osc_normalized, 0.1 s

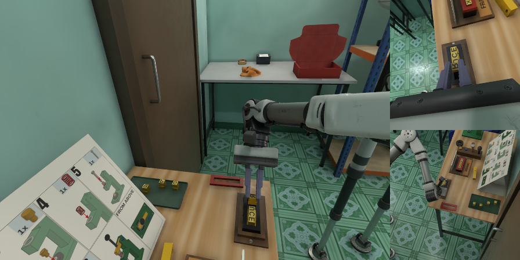R 663 9 70, 29 63 -72, 91 -42 0, 15. Base. Camera 863 359 491, -14 -85 -50, -98 20 -6

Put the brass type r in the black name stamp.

[0.000, 0.000, -0.013, 0.000, 0.000, 0.000, 1.00, 0.000, 0.000, 0.000]
